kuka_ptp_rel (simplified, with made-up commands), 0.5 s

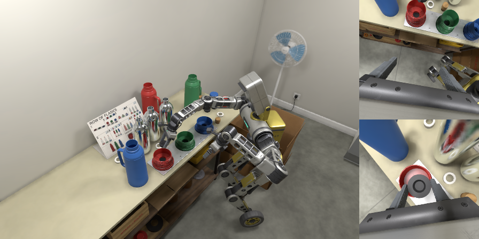R joints 100 0 -95 42 -93 70 31, 662 -5 952, 44 10 -89, 22 -98 0, 57. L joints 138 64 -103 105 -59 89 -5, 405 245 1111, 27 -32 -91, -77 -64 0, 110. Torso joints 316. Base. Camera 696 1131 2106, -9 -76 -64, -99 12 0

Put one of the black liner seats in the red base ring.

R: PTP_REL {A1 -9.01, A2 -5.49, A3 1.48, A4 -11.75, A5 1.67, A6 -8.05, A7 -19.14}
R: GRIP(46.6)
L: PTP_REL {A1 0.05, A2 0.02, A3 0.02, A4 0.08, A5 0.01, A6 0.01, A7 0.06}
